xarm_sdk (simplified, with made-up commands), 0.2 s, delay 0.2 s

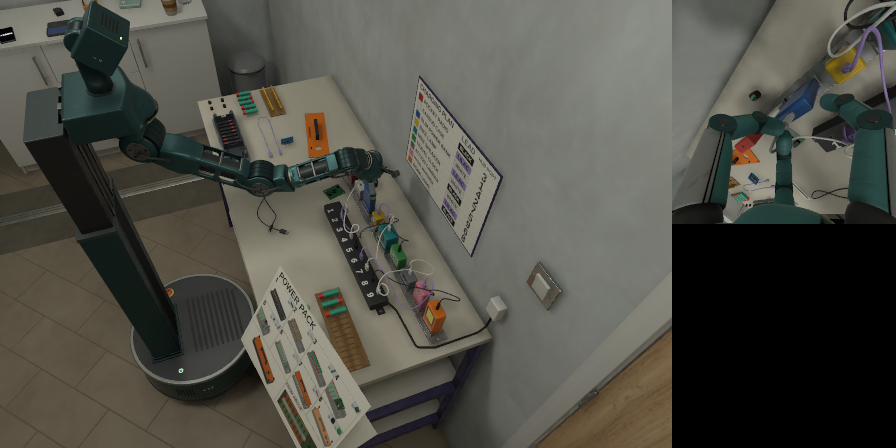R 729 -114 143, 23 24 -94, -93 -22 -29, 33, tips 0 -9 136, 48 28 153, -8 5 137. Base. Camera 221 -1145 1298, 22 60 -77, 94 -34 1
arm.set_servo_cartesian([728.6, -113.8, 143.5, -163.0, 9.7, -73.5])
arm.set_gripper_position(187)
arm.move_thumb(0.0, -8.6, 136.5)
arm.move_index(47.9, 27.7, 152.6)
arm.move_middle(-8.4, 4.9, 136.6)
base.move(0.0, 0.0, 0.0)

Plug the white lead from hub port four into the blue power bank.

arm.set_servo_cartesian([729.5, -117.5, 139.8, -163.0, 9.7, -73.5])
arm.set_gripper_position(92)
arm.move_thumb(0.0, -5.2, 133.9)
arm.move_index(44.8, 25.9, 152.1)
arm.move_middle(-3.6, 1.0, 132.7)
